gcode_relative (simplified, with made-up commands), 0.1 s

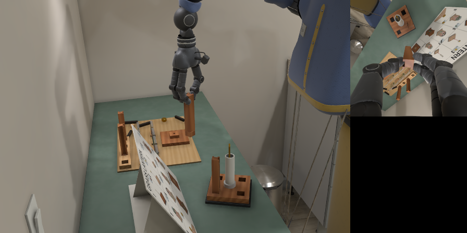R 606 100 379, 1 0 -100, 73 68 1, 18, tips 0 -21 176, 15 19 178, -15 20 177. Base. Camera 707 1293 850, -4 -91 -41, -100 7 -6

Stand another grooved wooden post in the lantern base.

G91 G1 X-20.4 Y14.5 Z8.2 A0.5 B-0.1 C3.6 S3.4
